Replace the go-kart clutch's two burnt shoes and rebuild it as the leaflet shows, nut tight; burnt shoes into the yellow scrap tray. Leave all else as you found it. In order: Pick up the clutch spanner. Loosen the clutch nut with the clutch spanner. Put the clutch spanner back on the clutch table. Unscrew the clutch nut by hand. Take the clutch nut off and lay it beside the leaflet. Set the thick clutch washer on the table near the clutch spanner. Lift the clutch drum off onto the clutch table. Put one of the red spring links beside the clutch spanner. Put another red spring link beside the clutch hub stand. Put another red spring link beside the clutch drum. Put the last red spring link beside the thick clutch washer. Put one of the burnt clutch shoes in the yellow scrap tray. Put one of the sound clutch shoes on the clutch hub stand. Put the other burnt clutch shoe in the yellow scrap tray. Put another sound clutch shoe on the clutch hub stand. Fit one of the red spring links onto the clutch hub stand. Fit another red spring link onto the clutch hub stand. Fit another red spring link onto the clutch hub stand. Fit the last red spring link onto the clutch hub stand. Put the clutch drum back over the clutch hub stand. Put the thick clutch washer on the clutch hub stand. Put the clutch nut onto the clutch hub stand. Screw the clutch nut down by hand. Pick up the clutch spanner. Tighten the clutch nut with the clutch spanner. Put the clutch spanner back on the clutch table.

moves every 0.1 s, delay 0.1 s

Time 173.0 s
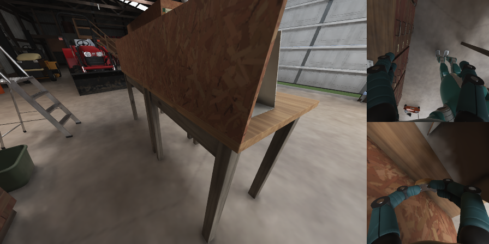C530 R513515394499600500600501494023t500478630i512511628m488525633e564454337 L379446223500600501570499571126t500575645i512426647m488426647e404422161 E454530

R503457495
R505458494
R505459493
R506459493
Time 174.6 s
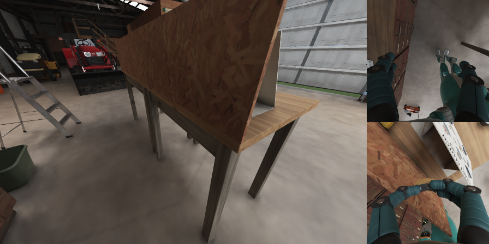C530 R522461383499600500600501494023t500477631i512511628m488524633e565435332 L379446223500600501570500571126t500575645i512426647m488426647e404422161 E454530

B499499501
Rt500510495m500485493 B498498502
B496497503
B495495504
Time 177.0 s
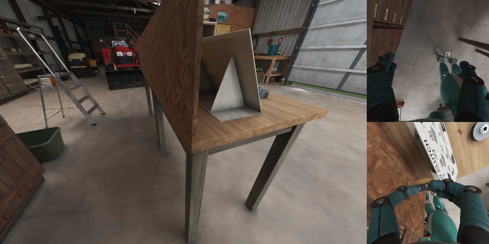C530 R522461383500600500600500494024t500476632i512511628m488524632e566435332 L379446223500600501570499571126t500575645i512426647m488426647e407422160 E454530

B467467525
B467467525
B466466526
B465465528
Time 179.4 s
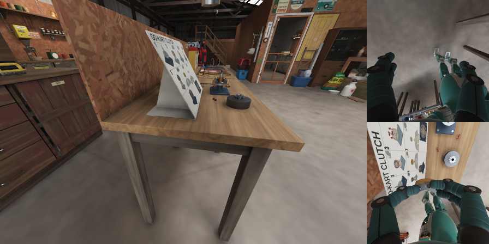C530 R522461383500600500600500494024t500476632i512511628m488524632e567435332 L379446223500600501570499571126t500575645i512426647m488426647e408422160 E454530

B459458532
B459459531
B460460531
B460460531
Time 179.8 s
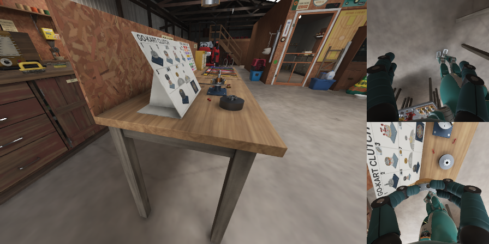C530 R522461383500600500600500494024t500476632i512511628m488524632e567435332 L379446223500600501570499571126t500575645i512426647m488426647e408422160 E454530

B461461530
Rt500511494m500486494 B461461530
B462461530
B463462529
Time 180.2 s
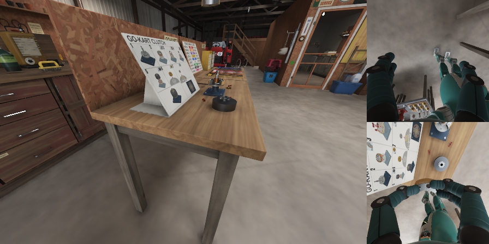C530 R522461383500600500600500494024t500476632i512511628m488524632e567435332 L379446223500600501570499571126t500575645i512426647m488426647e408422160 E454530

B463463528
B463464528
B464464528
B465465527
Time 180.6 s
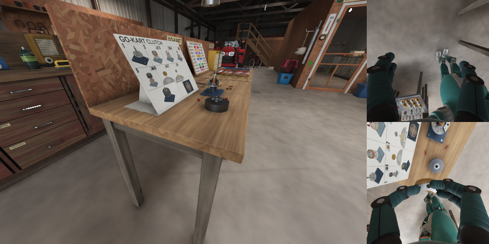C530 R522461383500600500600500494024t500477631i512511628m488524632e567435332 L379446223500600501570499571126t500575645i512426647m488426647e408422160 E454530

B466466526
B467467525
B468468525
B469469524
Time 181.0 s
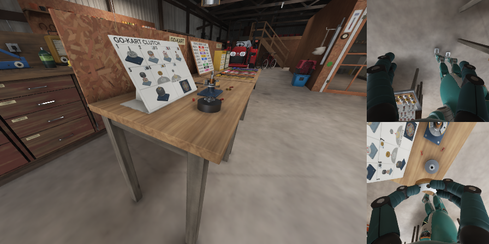C530 R522461383500600500600500494024t500477631i512511628m488524632e566435332 L379446223500600501570499571126t500575645i512426647m488426647e407422160 E454530

B470470523
B471471522
B472472521
B473473521
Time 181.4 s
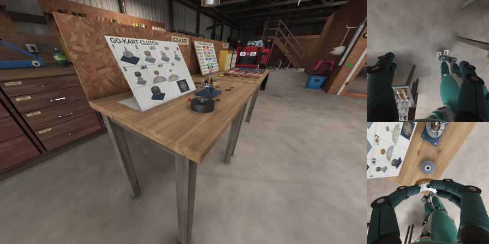C530 R522461383499600500600501494024t500477631i512511628m488524632e566435332 L379446223500600501570499571126t500575645i512426647m488426647e407422160 E454530

B474475520
B475476519
B477477518
B478478517
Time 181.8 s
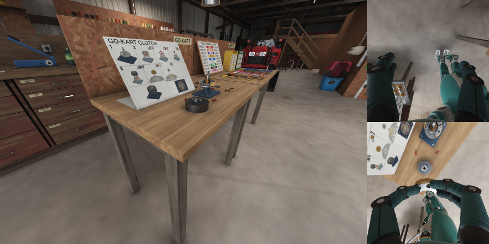C530 R522461383500600500600500494024t500477631i512511628m488524632e566435332 L379446223500600501570499571126t500575645i512426647m488426647e407422160 E454530

B479480515
B481481514
B482482514
B484484513
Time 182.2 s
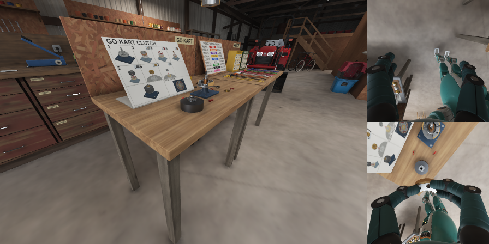C530 R522461383499600500600501494024t500477631i512511628m488524632e566435332 L379446223500600501570499571126t500575645i512426647m488426647e406422161 E454530

B485486511
B486487510
B487488510
B489489509
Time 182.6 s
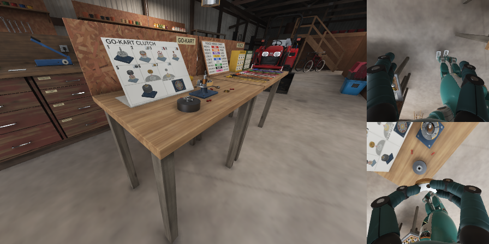C530 R522461383500600500600500494024t500477631i512511628m488524632e566435332 L379446223500600501570499571126t500575645i512426647m488426647e406422161 E454530

B491491507
B492492505
B494494505
B495495504
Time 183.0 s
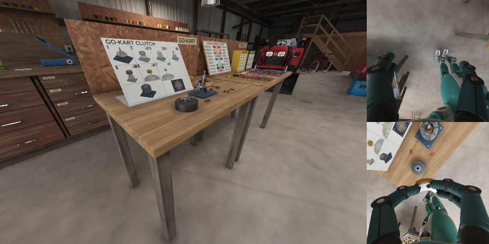C530 R522461383500600500600500494024t500477631i512511628m488524632e565435332 L379446223500600501570499571126t500575645i512426647m488426647e405422161 E454530

hold
B498499501
hold
hold
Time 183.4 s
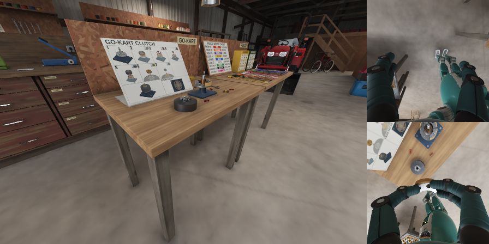C530 R522461383499600500600501494023t500477631i512511628m488524632e565435332 L379446223500600501570500571126t500575645i512426647m488426647e404422161 E454530

hold
hold
hold
B500499500
B501496501
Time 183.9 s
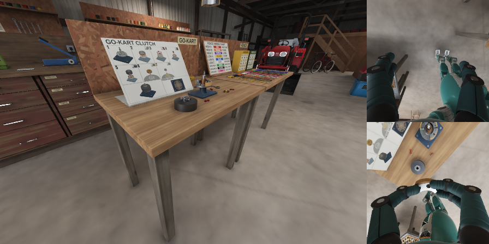C530 R522461383500600500600501494023t500477631i512511628m488524632e565435332 L379446223500600501570499571126t500575645i512426647m488426647e405422161 E454530

B501493501
B502490501
B502487502
B503485503
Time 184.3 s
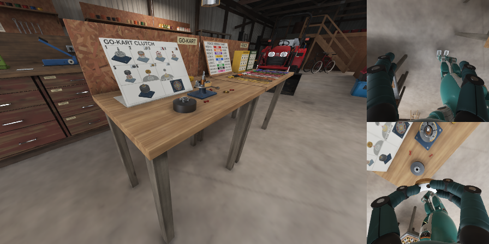C530 R522461383500600500600500494023t500477631i512511628m488524632e565435332 L379446223500600501570499571126t500575645i512426647m488426647e405422161 E454530

B504482503
B504480503
B504477503
B504475503
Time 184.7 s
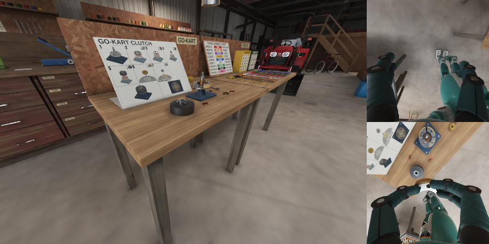C530 R522461383500600500600500494023t500477631i512511628m488524632e565435332 L379446223500600501570499571126t500575645i512426647m488426647e405422161 E454530

B505473504
B506471504
B506469505
B506468505
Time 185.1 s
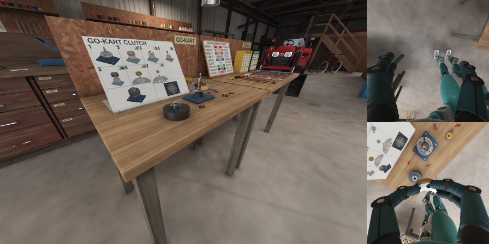C530 R522461383500600500600500494023t500477631i512511628m488524632e565435332 L379446223500600501570499571126t500575645i512426647m488426647e405422161 E454530

B507466505
B507465505
B507463505
B507462505
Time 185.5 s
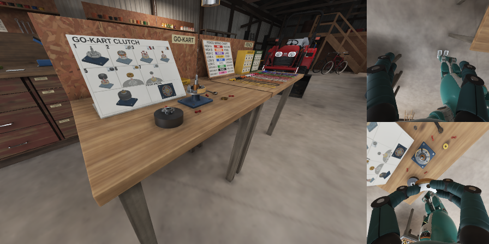C530 R522461383500600500600500494023t500477631i512511628m488524632e565435332 L379446223500600501570499571126t500575645i512426647m488426647e405422161 E454530

B507462506
B507461506
Rt500510495m500485493 B508461506
B508461506
